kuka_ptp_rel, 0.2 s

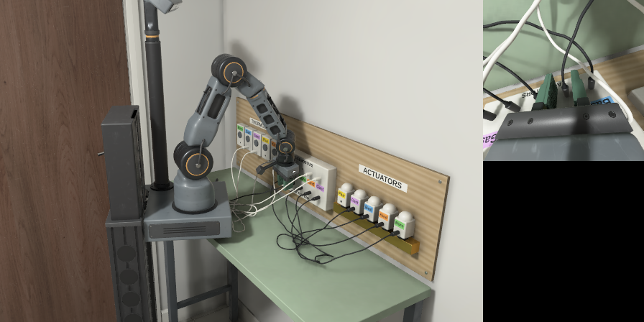R joints -14 18 130 30 28 -37, 401 132 120, 7 26 -96, -42 88 21, 27. Torso joints 576. Base. Camera 69 -1516 837, 9 93 -35, 99 -10 0

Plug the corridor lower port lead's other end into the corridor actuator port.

PTP_REL {A1 0.38, A2 -4.88, A3 2.73, A4 -1.90, A5 1.97, A6 1.80}
